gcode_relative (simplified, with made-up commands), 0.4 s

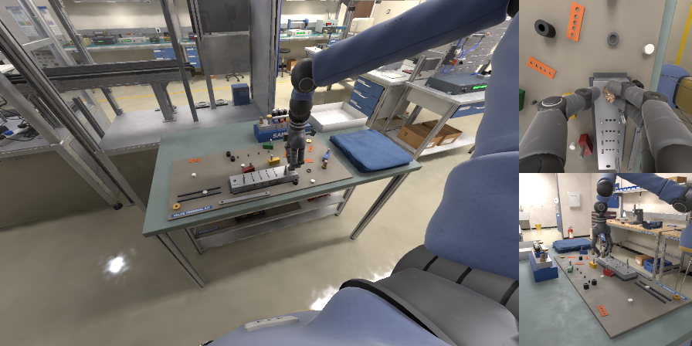R 648 -359 71, 0 0 -100, -99 12 0, 14, tips 0 -20 176, 15 10 174, -15 24 178. Base. Head -19 44. Camera 134 -34 585, 68 -23 -70, -33 -95 0

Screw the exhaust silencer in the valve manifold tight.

G91 G1 X0.0 Y0.3 Z0.1 A0.0 B0.0 C0.0 S25.5
M100 (index) 0.0 0.9 1.4
M100 (middle) 0.0 -4.1 0.0
